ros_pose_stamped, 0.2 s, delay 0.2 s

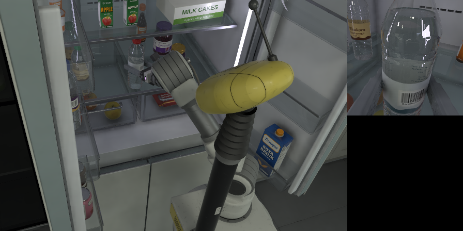R 633 134 109, 90 34 -25, 35 -93 0, 55. Camera -501 491 1001, 64 -32 -70, -35 -93 10
pose: {position: {x: 0.6330, y: 0.1337, z: 0.1089}, orientation: {x: -0.778, y: -0.142, z: -0.602, w: 0.111}}
gripper: {position: 0.0551}

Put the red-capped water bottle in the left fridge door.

pose: {position: {x: 0.5408, y: 0.1052, z: 0.1183}, orientation: {x: -0.776, y: -0.151, z: -0.601, w: 0.119}}
gripper: {position: 0.0452}
